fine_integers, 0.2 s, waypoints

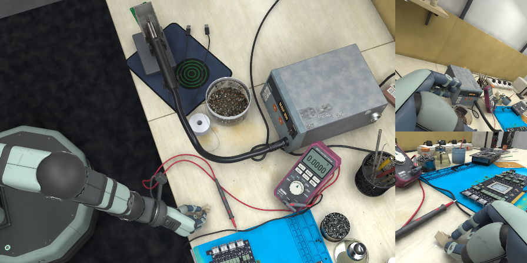R 551 -424 11, 66 25 -70, 35 -94 0, 1, tips 13 29 104, 13 48 105, 5 36 61, -8 34 54. L 543 105 382, -7 -97 -23, -99 4 14, 81, tips 13 10 103, 18 -89 104, 3 -89 105, -11 -90 102. Camera 461 -758 1355, 11 37 -92, 94 -33 -3
55093,-42442,1131,-27341,-4977,-11383,67,1258,2878,10383,1345,4773,10492,542,3637,6118,-828,3382,5365,54269,10459,38164,13927,-13067,9473,8060,1259,1026,10333,1776,-8897,10428,332,-8946,10526,-1057,-9014,10208

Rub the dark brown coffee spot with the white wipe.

55468,-42102,1093,-27276,-5079,-11350,45,1210,2888,10377,1305,4739,10463,541,3637,6107,-826,3383,5444,54277,10520,38175,13930,-13057,9464,8060,1259,1026,10333,1776,-8897,10428,332,-8946,10526,-1057,-9014,10208
